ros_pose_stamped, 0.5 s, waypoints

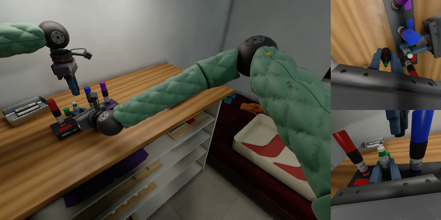R 654 354 57, 53 83 -17, 84 -54 0, 20. L 720 370 122, 1 0 -100, -97 -25 -1, 24. Base. Camera 149 4 438, 80 -1 -59, -1 -100 0
right_pose: {position: {x: 0.6536, y: 0.3539, z: 0.0572}, orientation: {x: -0.670, y: -0.369, z: -0.564, w: 0.310}}
right_gripper: {position: 0.0204}
left_pose: {position: {x: 0.7203, y: 0.3696, z: 0.1218}, orientation: {x: -0.791, y: 0.612, z: -0.002, w: 0.003}}
left_gripper: {position: 0.0238}
base: {forward: 0.0000, left: 0.0000, turn_left: 0.000}

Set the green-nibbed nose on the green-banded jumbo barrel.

right_pose: {position: {x: 0.6537, y: 0.3542, z: 0.0568}, orientation: {x: -0.673, y: -0.370, z: -0.562, w: 0.308}}
right_gripper: {position: 0.0005}
left_pose: {position: {x: 0.6528, y: 0.3511, z: 0.1323}, orientation: {x: -0.830, y: 0.558, z: 0.001, w: 0.001}}
left_gripper: {position: 0.0005}
base: {forward: 0.0000, left: 0.0001, turn_left: 0.001}
